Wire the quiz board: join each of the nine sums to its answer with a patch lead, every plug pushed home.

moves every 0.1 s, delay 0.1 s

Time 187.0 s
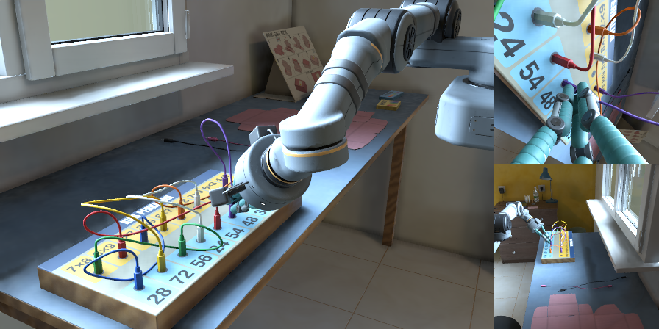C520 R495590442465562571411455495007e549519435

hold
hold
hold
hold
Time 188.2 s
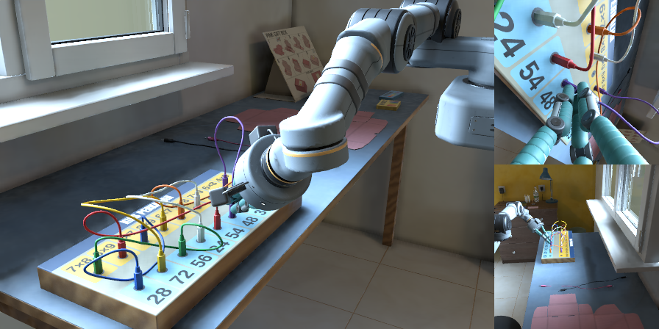C520 R495590442465562571411455495007e549519435

hold
hold
hold
hold
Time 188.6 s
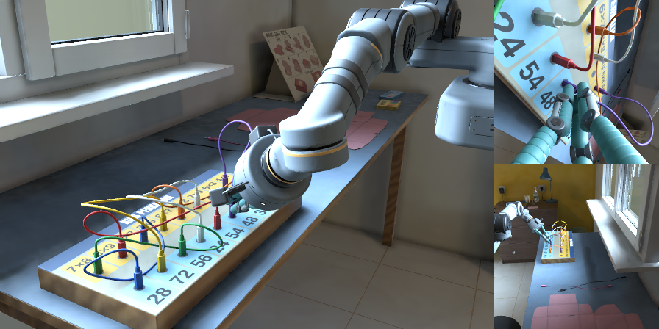C520 R495590442465562571411455495007e549519435

hold
hold
hold
hold
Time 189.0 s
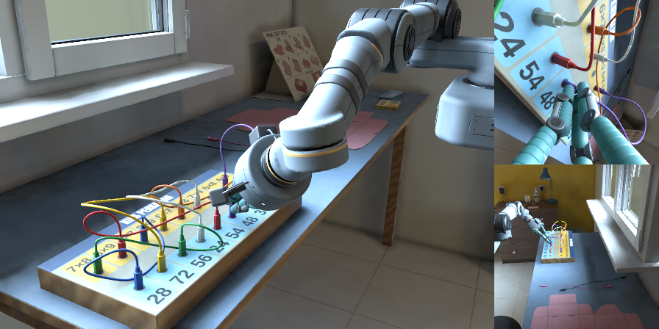C520 R495590442465562571411455495007e549519435

hold
hold
hold
hold
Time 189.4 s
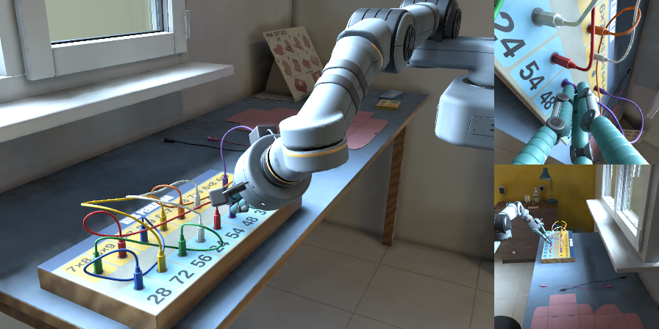C520 R495590442465562571411455495007e549519435

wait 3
R501504501498500499500
R501501500498500500517
R501500500
hold
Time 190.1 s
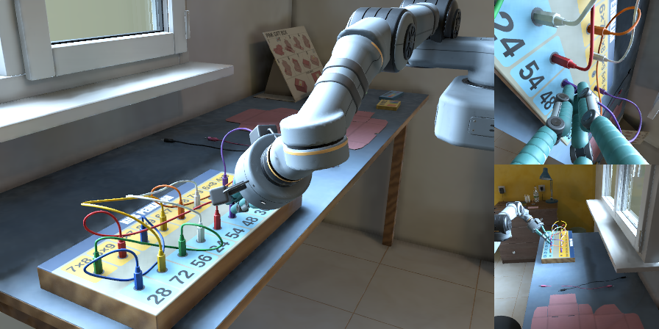C520 R495590442465562570411455495007e549519436

hold
hold
R499500500
R500499499
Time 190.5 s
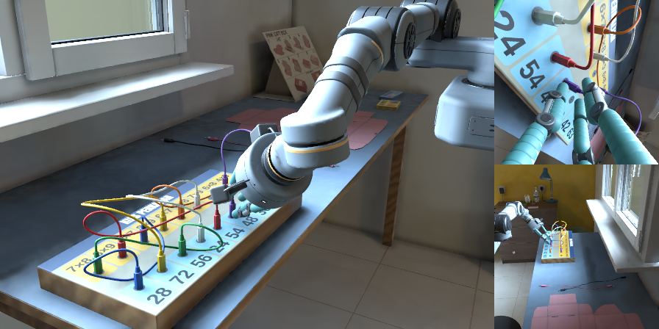C520 R495590442465563569411455496024e549518436

R503494494
R506487488499500499500
R509472484495500497500
R509458484488500494500e506463513
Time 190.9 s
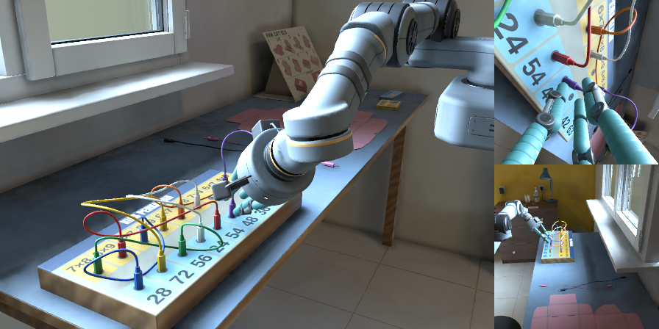C520 R496587440465564569410456496024e550516435

R508447492480500490500
R505443501474499486500
R505447508478498487500
R507456515484498490500
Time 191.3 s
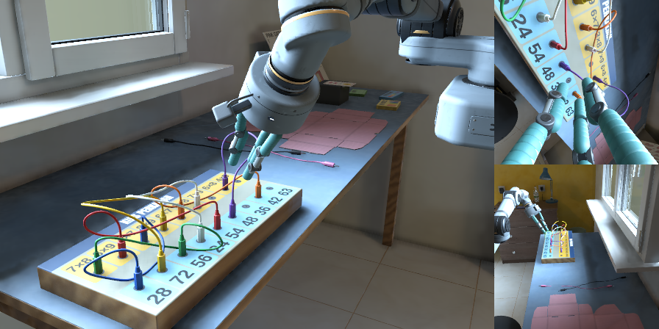C520 R500566435475584548405469505024e552495447

R511476524489497492500
R514493537491496492500
R518506549489494490500
R520513556486493488500
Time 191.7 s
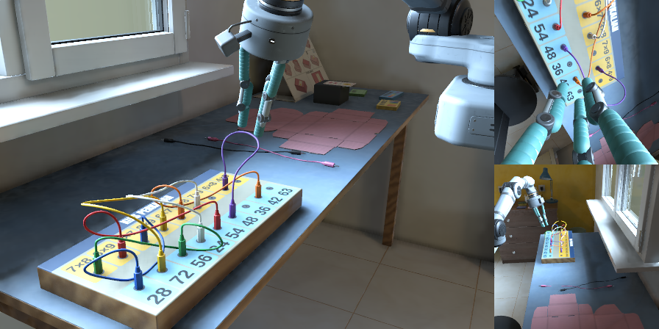C520 R504554446485594530402483505024e556482466

R521517559485492487500
R521519558484491487500
R521520558484491487500
R520520559484492487500e501505550
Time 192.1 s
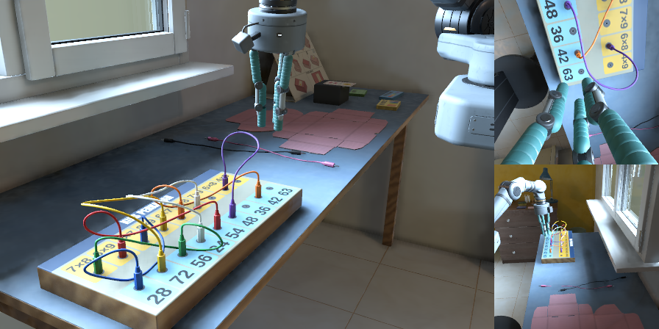C520 R512560471500600508400501494024e564477491

R520521558484492486500e494510549
R520521557484491486500e487513548
R520521557484491487500e482519549
R520521557484492487500
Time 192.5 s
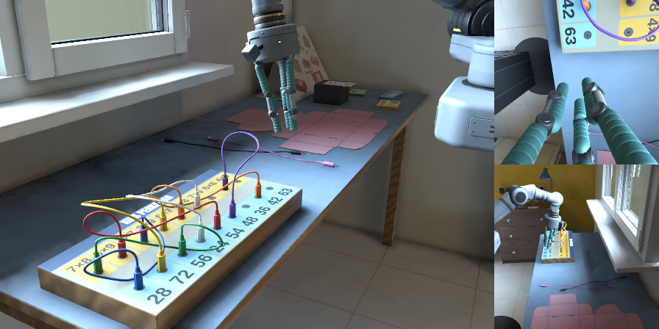C520 R521569497521597485404518479024e562481513

R521522557485492487500
R520522556486492488500
R521524555488493491500
R523526553491494493500
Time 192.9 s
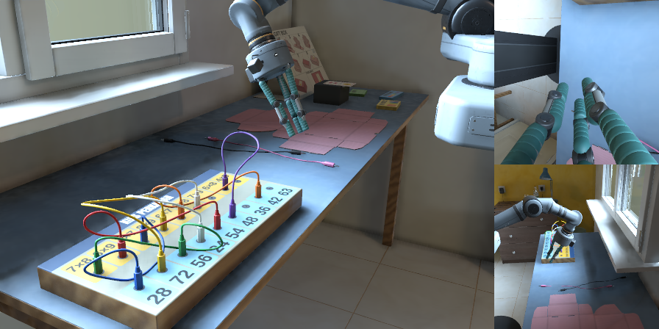C520 R530579522541585467412529463024e552492534

R524527546495496495500e499530530
R523527536498498498500
R519522522500499499500
R512515508
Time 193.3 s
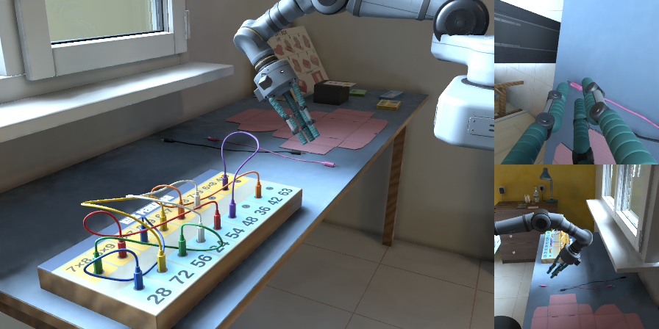C520 R539590542550577461416531455024e550505548

R505508501
hold
hold
hold
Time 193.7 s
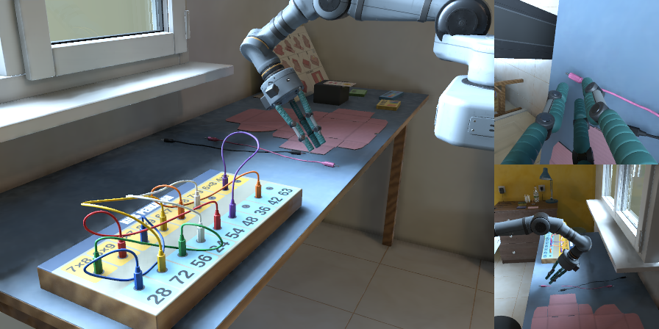C520 R543595544550577461417532455024e551507550

R502508496500496500500
R506516492500494501500
R508518491501494501500
R508516494501496500500
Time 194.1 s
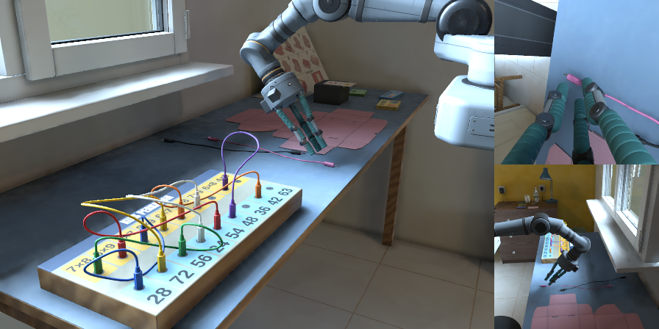C520 R544598542552578464419531451024e551508548

R506511495500498500500
R504507497
R503504499
R502503499500500500476
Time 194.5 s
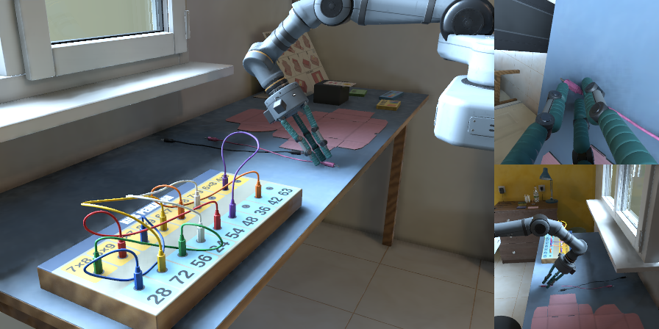C520 R547603540553578467421531448024e551510546

R502504499
hold
R503504500
hold
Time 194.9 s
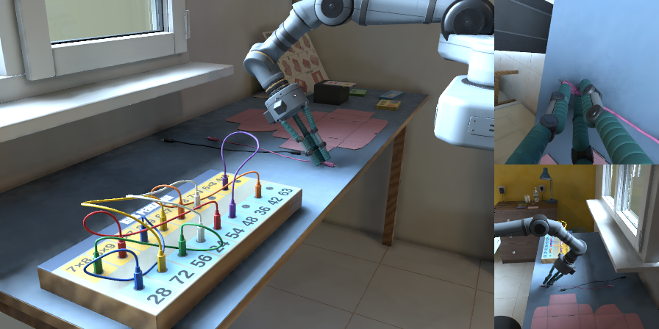C520 R547604539552578466421531448013e551510546

hold
hold
hold
hold
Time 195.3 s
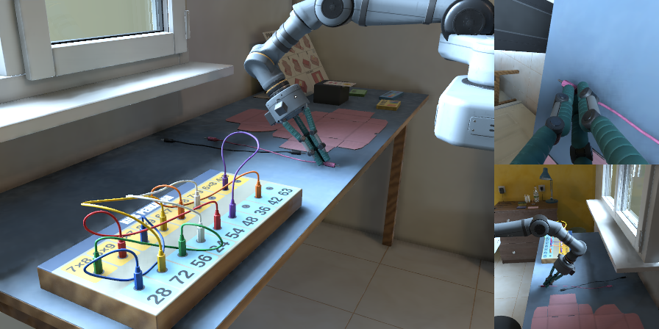C520 R547604540553578466421531448007e551511546

R501492500
R501480498501500499500
R498464493504500497500
R496454484509499494500e498467476
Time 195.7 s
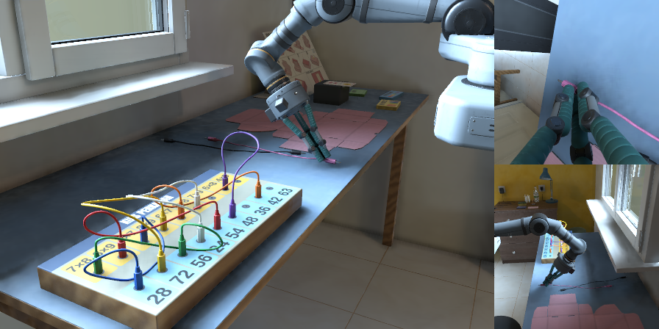C520 R547600539553578467421532448007e552507546

R492458468518497491500e489470455
R490468453527496490500e482478436
R487479444534496493500e484487424
R487487443537497500500
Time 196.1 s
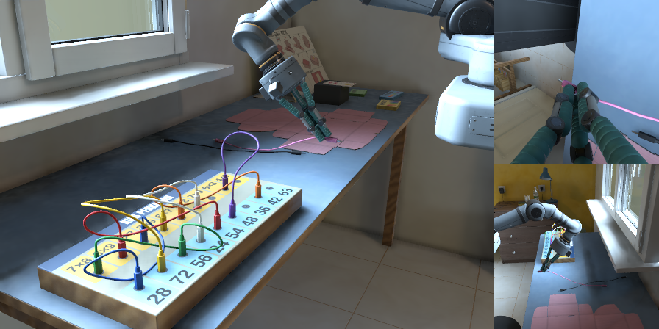C520 R545583527561578489426552457007e549494528

R488490444537499508500
R488489447534501515500
R486486450531503521500
R486484454528505525500
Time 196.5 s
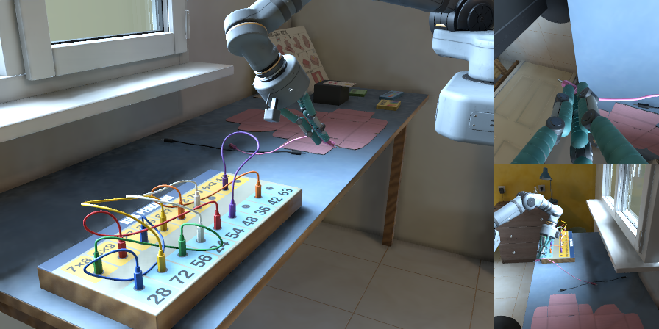C520 R540578502553578534421560487007e549491495

R485482457526507528500
R483481460523508531500
R480479463520509533500e512505460
R477478469517509532500e507508466
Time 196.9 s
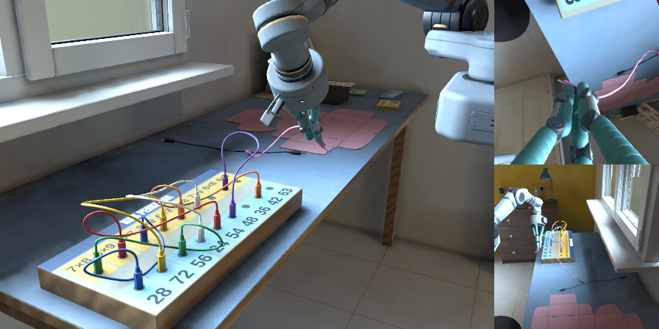C520 R533570483524576561403521513007e556489473

R472483479513508529500
R468492489510506525500
R469511502508505521500
R472528510506503518500
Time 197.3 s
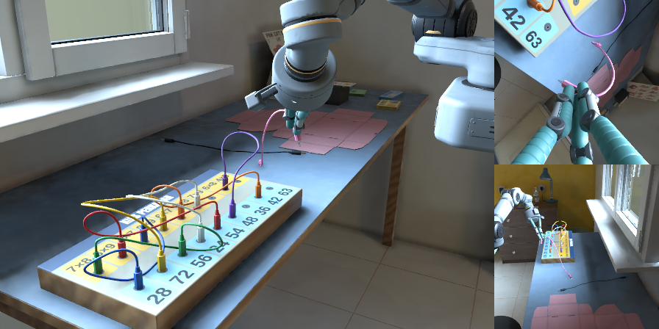C520 R521563473500568574406474524007e557493461

R481541510503502511500
R489545506501501506500
R495537504
R499523502
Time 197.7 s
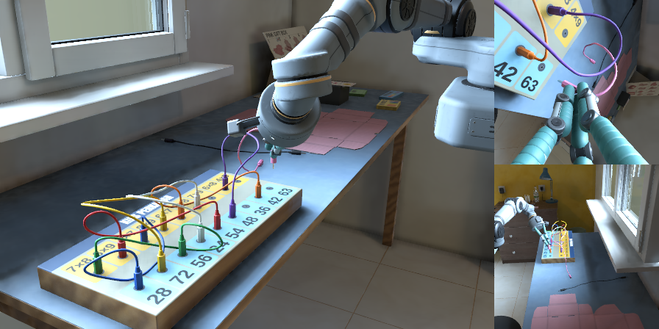C520 R513578475491562578414456525006e554508458

R500510501
hold
R500501500
hold
